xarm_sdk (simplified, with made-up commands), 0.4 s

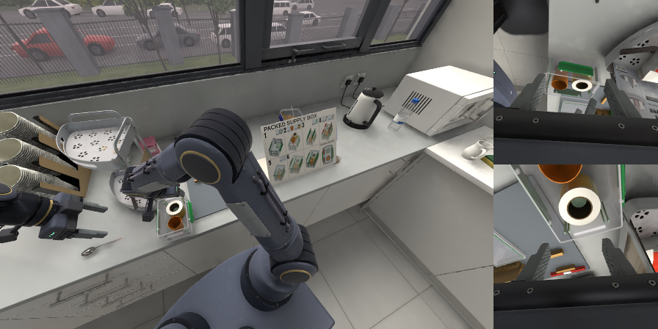R 480 -1 131, 32 -19 -93, 50 86 0, 71. L 464 203 195, -5 -42 -91, 99 -12 0, 80. Base. Head -35 49. Camera 36 -44 697, 54 -38 -75, -58 -81 0
right.set_servo_cartesian([480.2, -1.2, 130.9, 180.0, 21.8, 149.7])
right.set_gripper_position(545)
left.set_servo_cartesian([463.7, 203.3, 194.7, -179.9, 25.0, 83.1])
left.set_gripper_position(618)
base.move(0.0, 0.0, 0.0)
head.move(-35.4, 48.7)

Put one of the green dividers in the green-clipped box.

right.set_servo_cartesian([522.1, -95.8, 146.7, 180.1, 21.8, 125.0])
left.set_servo_cartesian([464.3, 203.2, 194.5, -179.9, 25.0, 83.1])
